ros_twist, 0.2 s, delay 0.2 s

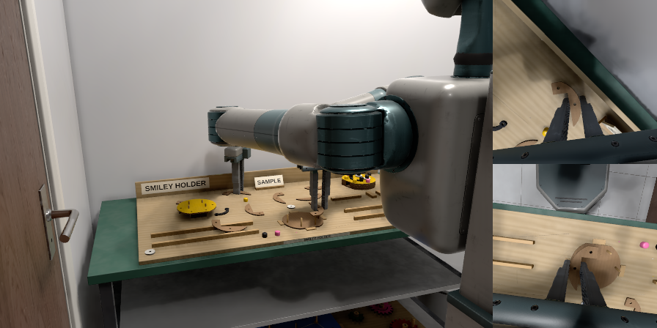R 484 52 880, 1 -1 -100, 10 100 -1, 22. L 803 201 844, 0 0 -100, 75 -66 -1, 22. Base. Camera -504 631 1334, 91 -32 -28, -34 -94 -1

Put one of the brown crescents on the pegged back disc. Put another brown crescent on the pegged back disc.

right_twist: {linear: {x: -0.001, y: 0.001, z: -0.024}, angular: {x: 0.00, y: 0.00, z: 0.00}}
right_gripper: {position: 0.016}
left_twist: {linear: {x: 0.000, y: 0.000, z: 0.000}, angular: {x: 0.00, y: 0.00, z: 0.00}}
left_gripper: {position: 0.016}
cmd_vel: {linear: {x: 0.000, y: 0.000}, angular: {z: 0.00}}
